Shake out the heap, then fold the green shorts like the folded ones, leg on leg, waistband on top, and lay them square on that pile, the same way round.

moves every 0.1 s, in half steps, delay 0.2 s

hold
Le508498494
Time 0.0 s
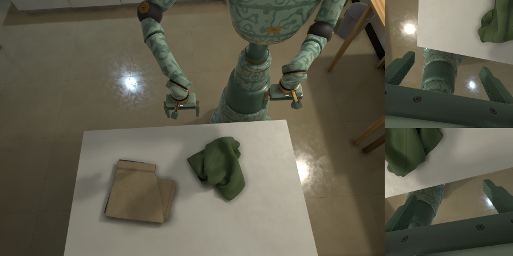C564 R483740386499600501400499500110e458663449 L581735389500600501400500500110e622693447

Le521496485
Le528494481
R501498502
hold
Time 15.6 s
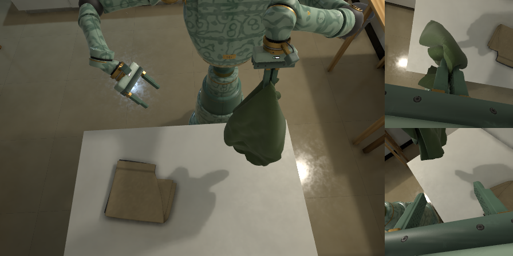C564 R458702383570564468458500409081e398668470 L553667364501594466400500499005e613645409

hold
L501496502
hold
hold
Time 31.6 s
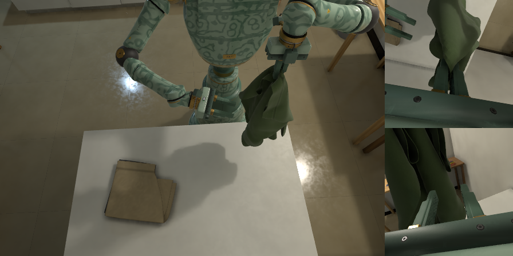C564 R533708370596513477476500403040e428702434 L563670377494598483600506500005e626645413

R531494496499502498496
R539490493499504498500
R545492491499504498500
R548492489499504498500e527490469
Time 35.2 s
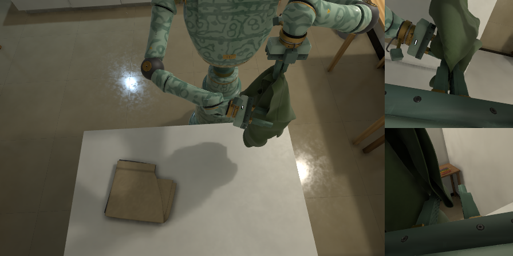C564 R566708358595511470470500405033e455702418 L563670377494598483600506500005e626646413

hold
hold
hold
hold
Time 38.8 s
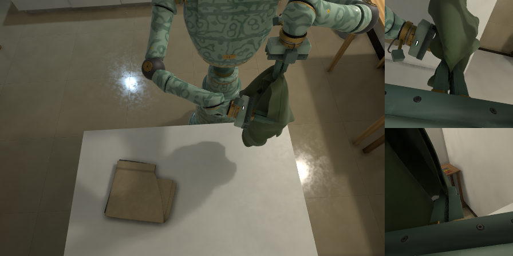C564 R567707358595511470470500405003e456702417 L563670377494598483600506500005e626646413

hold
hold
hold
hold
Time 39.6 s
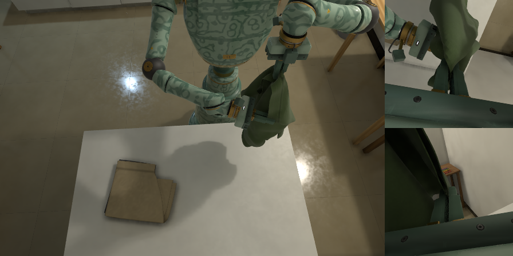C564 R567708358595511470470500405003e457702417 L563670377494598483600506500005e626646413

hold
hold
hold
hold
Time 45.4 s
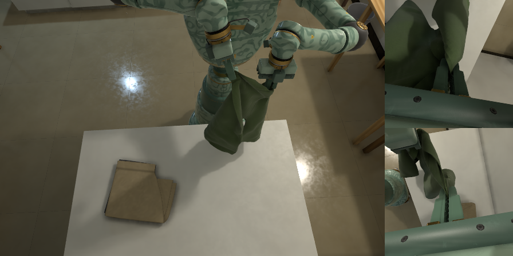C564 R526659370529590468498467406003e447619423 L560693378494598483600506499005e627663411

R497488502
hold
hold
hold
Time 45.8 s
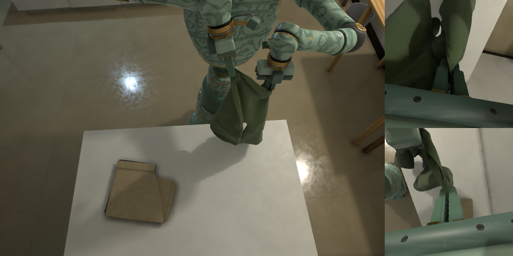C564 R525658371525591468501466406003e449617424 L559693378493598483600507499005e627664411

hold
hold
hold
hold
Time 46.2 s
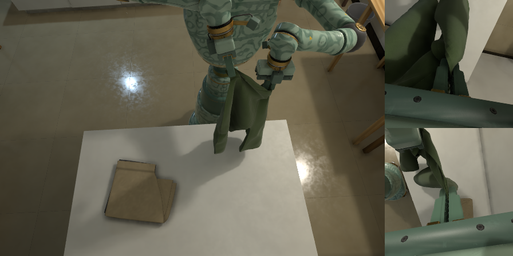C564 R525658371525591468501466406003e449617424 L559693378493598483600507499005e627664411

hold
hold
hold
hold
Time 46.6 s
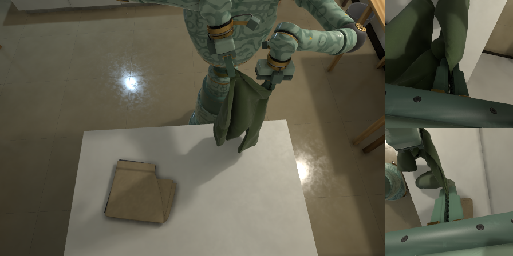C564 R525658371525591468501466406003e449617424 L559693378493598483600507499005e627664411

hold
hold
hold
hold
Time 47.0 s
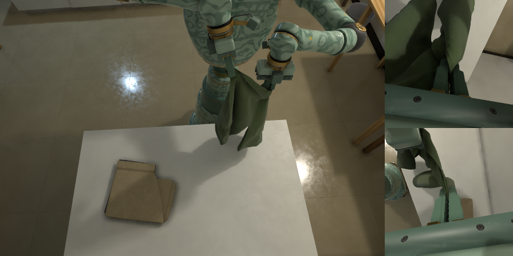C564 R525658371525591468501466406003e449617424 L559693378493598483600507499005e627664411

hold
hold
hold
hold
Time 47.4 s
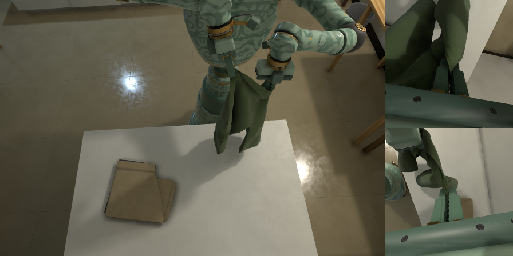C564 R525658371525591468501466406003e449617424 L559693378493598483600507499005e627664411

hold
hold
hold
hold
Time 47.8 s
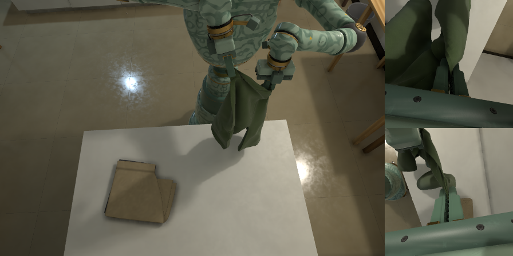C564 R525658371525591468501466406003e449617424 L559693378493598483600507499005e627664411

hold
hold
hold
hold
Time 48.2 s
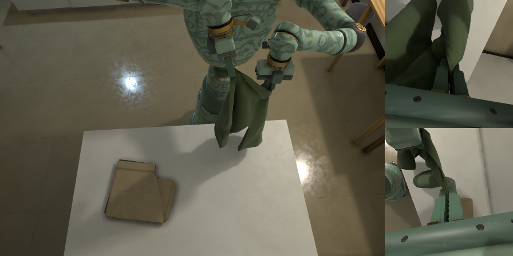C564 R525658371525591468501466406003e449617424 L559693378493598483600507499005e627664411

hold
hold
hold
hold
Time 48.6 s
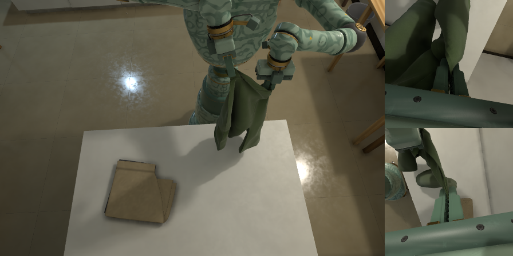C564 R525658371525591468501466406003e449617424 L559693378493598483600507499005e627664411

hold
hold
hold
hold
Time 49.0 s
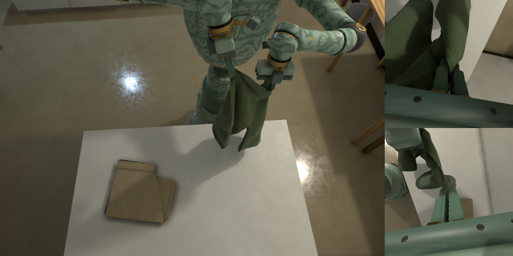C564 R525658371525591468501466406003e449617424 L559693378493598483600507499005e627664411

hold
hold
hold
hold
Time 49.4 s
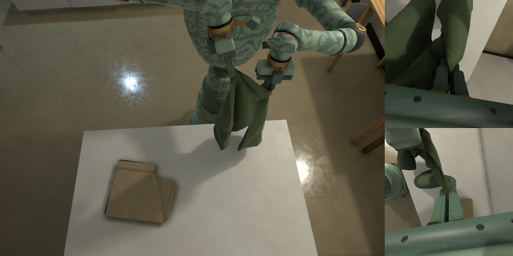C564 R525658371525591468501466406003e449617424 L559693378493598483600507499005e627664411

hold
hold
hold
hold
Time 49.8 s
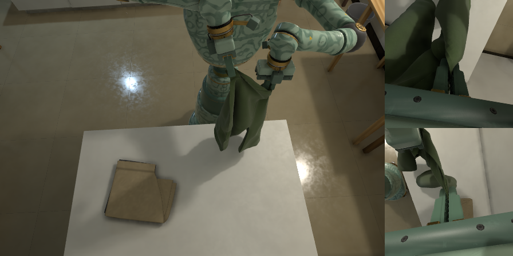C564 R525658371525591468501466406003e449617424 L559693378493598483600507499005e627664411

hold
hold
hold
hold
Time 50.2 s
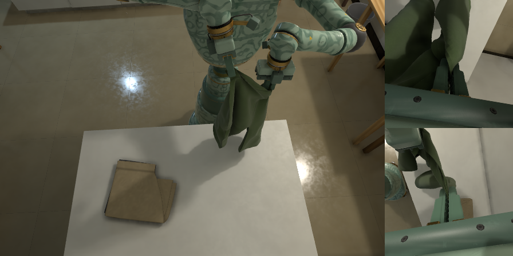C564 R525658371525591468501466406003e449617424 L559693378493598483600507499005e627664411

hold
hold
hold
hold
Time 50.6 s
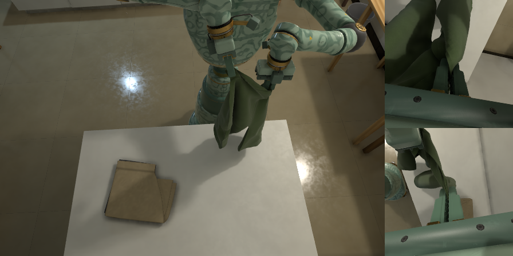C564 R525658371525591468501466406003e449617424 L559693378493598483600507499005e627664411

hold
hold
hold
hold
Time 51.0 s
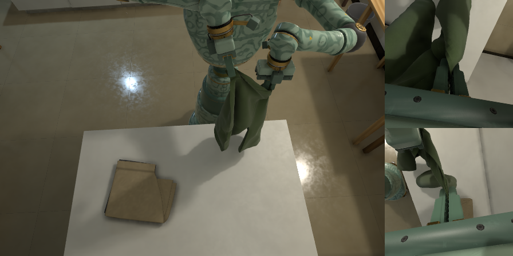C564 R525658371525591468501466406003e449617424 L559693378493598483600507499005e627664411

hold
hold
hold
hold
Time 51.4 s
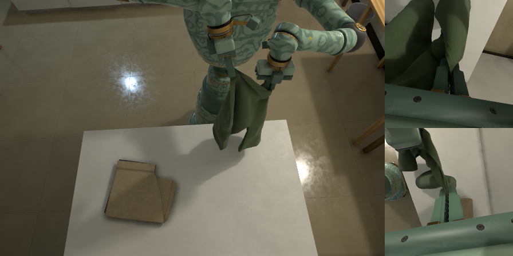C564 R525658371525591468501466406003e449617424 L559693378493598483600507499005e627664411

hold
hold
hold
hold
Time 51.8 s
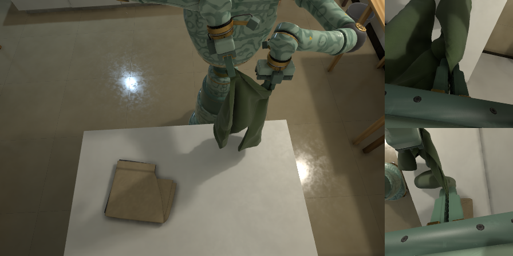C564 R525658371525591468501466406003e449617424 L559693378493598483600507499005e627664411

hold
hold
hold
hold
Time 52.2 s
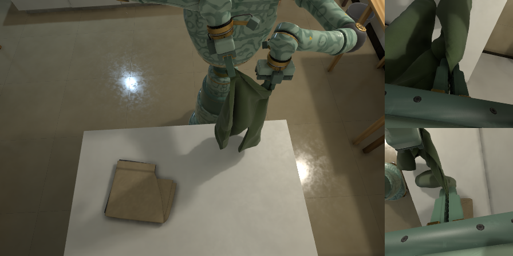C564 R525658371525591468501466406003e449617424 L559693378493598483600507499005e627664411

hold
hold
hold
hold
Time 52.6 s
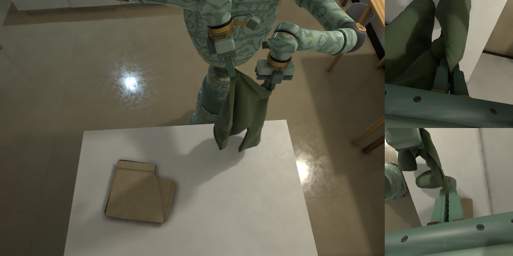C564 R525658371525591468501466406003e449617424 L559693378493598483600507499005e627664411

hold
hold
hold
hold
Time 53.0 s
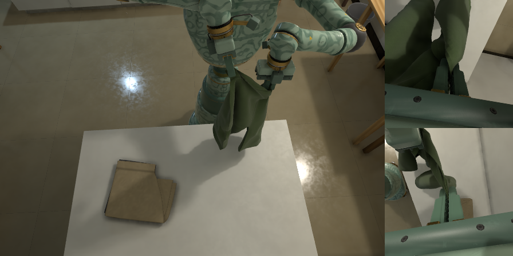C564 R525658371525591468501466406003e449617424 L559693378493598483600507499005e627664411

hold
hold
hold
hold
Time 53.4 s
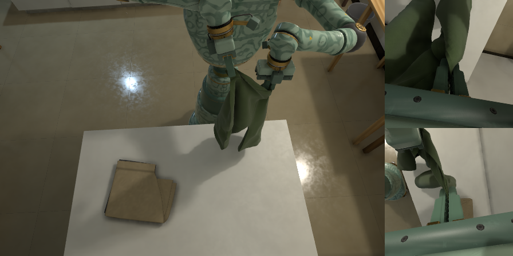C564 R525658371525591468501466406003e449617424 L559693378493598483600507499005e627664411

hold
hold
hold
hold
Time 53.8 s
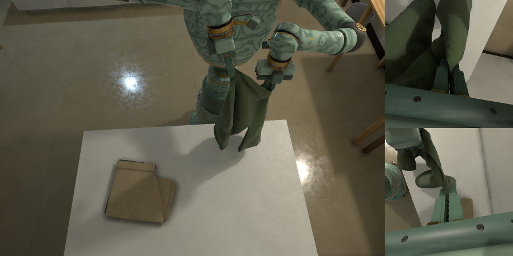C564 R525658371525591468501466406003e449617424 L559693378493598483600507499005e627664411

hold
hold
hold
hold
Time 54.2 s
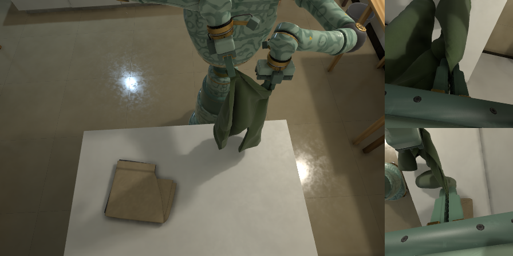C564 R525658371525591468501466406003e449617424 L559693378493598483600507499005e627664411

L501498502500500500500
hold
hold
hold
L503504501502498499535
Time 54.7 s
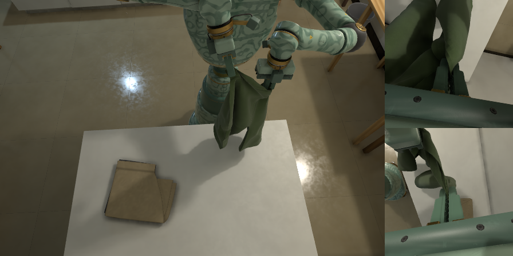C564 R525657371525591468501466406003e449617424 L559693378492598482600507498005e627664411

hold
hold
hold
L501498502502500499510
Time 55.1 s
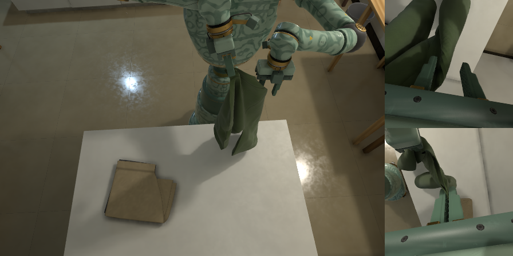C564 R525657371526591467500466406003e448617425 L559693378493598483600507499040e627665411

L506492501
L510484500501498497500
L516480501503496498500
R499498503498500501500 L519480504507492500500
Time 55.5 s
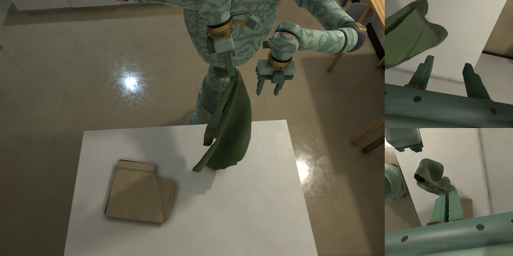C564 R525657371526591467500466406003e448617425 L560692378493598483600507499050e627664411

R498496501499500503500 L528488505514484503500
R498494501499502506500 L536496507522476504500
R501492502499502506500 L541500510527472503500
R501492502499502506500 L542500512527472503500
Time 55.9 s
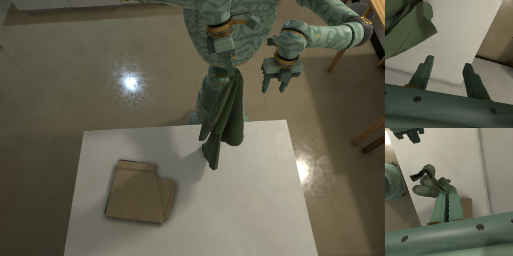C564 R524657371524591467500466406003e449616425 L565689378494599490599507508050e629659412

R501490502499502506500 L541500513527472503500
R498490501499502506500 L539500514527472503500
R498488501499502506500 L539500514527472503500
R501488502499502506500 L539502514527472503500
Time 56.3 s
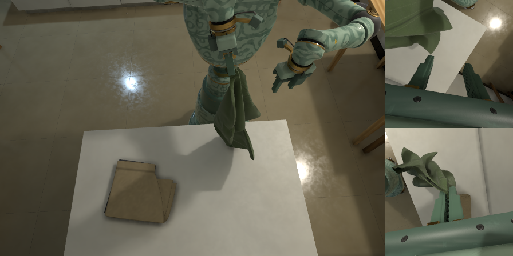C564 R525655371520592466500465406003e451615425 L573690380492599508595506530050e634656415

R501488502499502506500 L536502514525472505500
R501490502499502506500 L534502513523472506500
R499492503501502504500 L531504513520472511500
R499492503501502504500 L530506511516470516500
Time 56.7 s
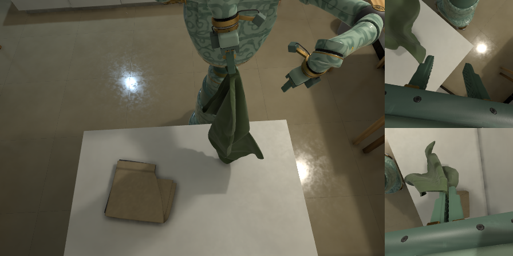C564 R525653371516593466501465406003e454613426 L581690383485596524587501549050e640654418

R501492502501502504500 L531512510513468518500
R501490502499502506500 L532516512513468518500
R501490502499502506500 L532520512514470520500
R501492502 L531524513514470520500
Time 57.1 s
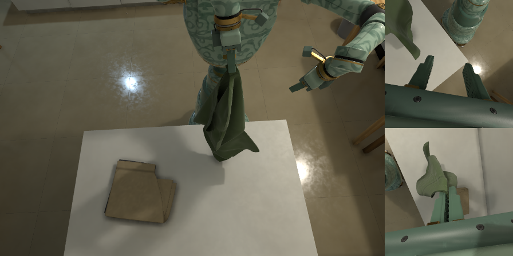C564 R525652371512593466500466406003e456611426 L587692385468590529574504567050e647657424

R501492502499502503500 L530526511513468518500
R498492501499502506500 L530528511513468518500
R498492501499502506500 L527530511513468518500
R501494502499502506500 L524532510513468518500
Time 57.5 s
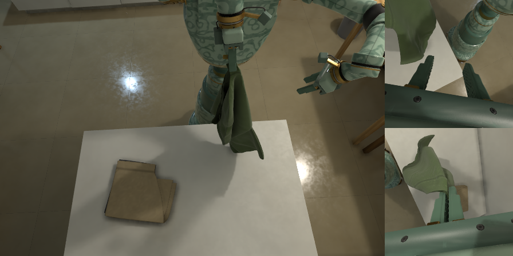C564 R525651371508593465500465406003e458610427 L594697387450582528556505583050e656664433

R499494503501502504500 L520532511513470518500
R499494503501502504500 L517532510511470519500
R498494501499502506500 L511532509511468519500
L506532508513468518500
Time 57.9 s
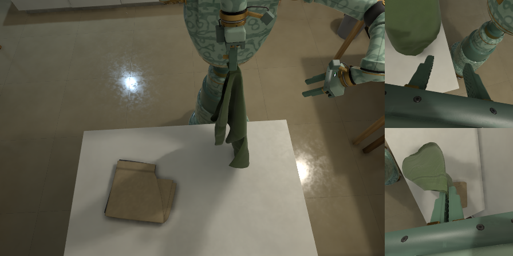C564 R525650371504594466500465406003e461609427 L599704389434572522535503594050e663669442

R499496503499500503500 L502530506509470520500
L498530504502470523500
L497530502497470524500
L496530505495470525500
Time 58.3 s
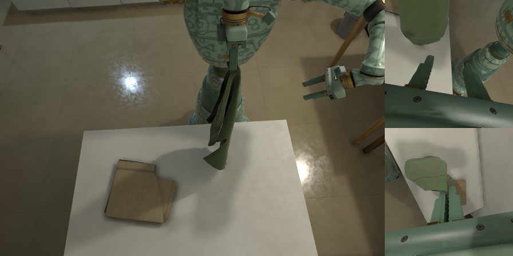C564 R525649371501594465501465406003e463608427 L600711391420560510513500599050e667673452

L498530504495472525500
L497530502496474522500e508518540
L497528502498476521500e503536539
L497530502498476521500e500548542
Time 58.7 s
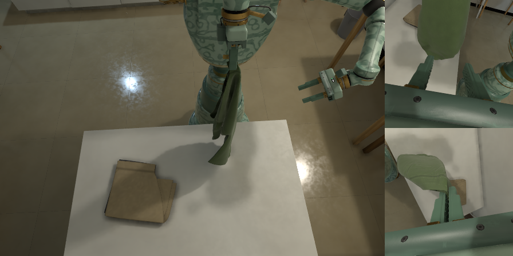C564 R525649371501594465501465406003e463608427 L599718391411545491491503600050e671675462

L498530504496476522500e495556545
L499534503496474522500e489564551
L501536502496472522500e483570556
L502534503498474521500e479566551
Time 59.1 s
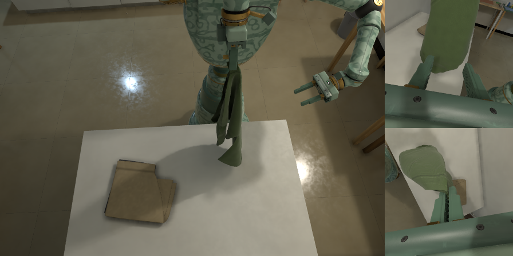C564 R525649371501594465501465406003e463608427 L599724391408530474474503596050e671684470

L502526503497480517500e480554541
L501518502498486511500e483538529
L500512500498490508500e486528519
L500506500e491516511
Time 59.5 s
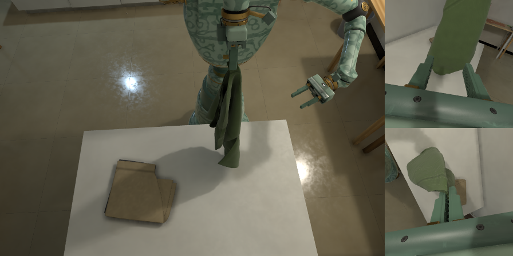C564 R525649371501594465501465406003e463608427 L599730392411517458458500591050e667697480

hold
hold
hold
hold
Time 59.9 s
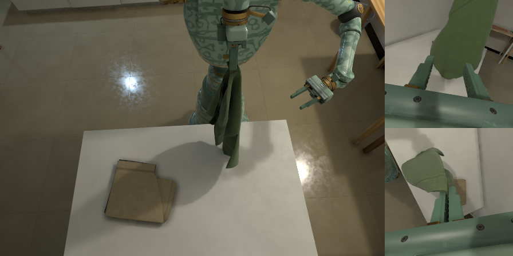C564 R525649371501594465501465406003e463608427 L599731391412515455455500589050e665700483

hold
hold
hold
hold
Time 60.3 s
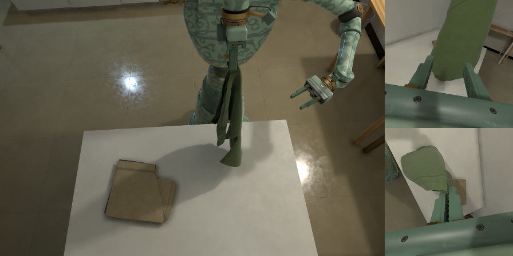C564 R525649371501594465501465406003e463608427 L599731391412515455455500589050e665700483

hold
hold
hold
hold
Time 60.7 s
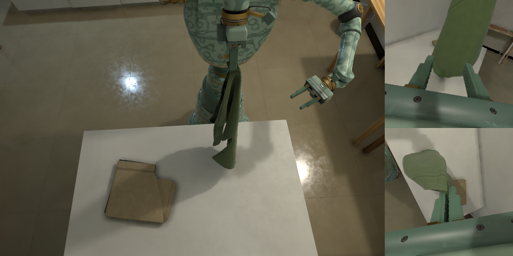C564 R525649371501594465501465406003e463608427 L599731391412515455455500589050e665700483

hold
hold
hold
hold
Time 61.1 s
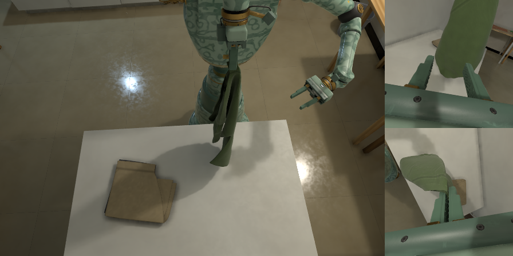C564 R525649371501594465501465406003e463608427 L599731391412515455455500589050e665700483

hold
hold
hold
hold
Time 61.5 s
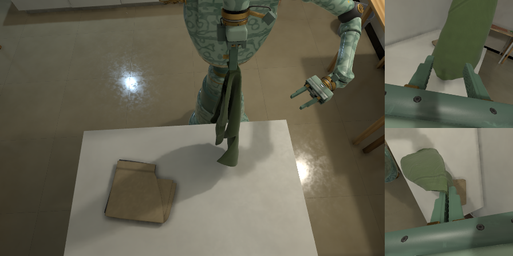C564 R525649371501594465501465406003e463608427 L599731391412515455455500589050e665700483

hold
hold
hold
hold
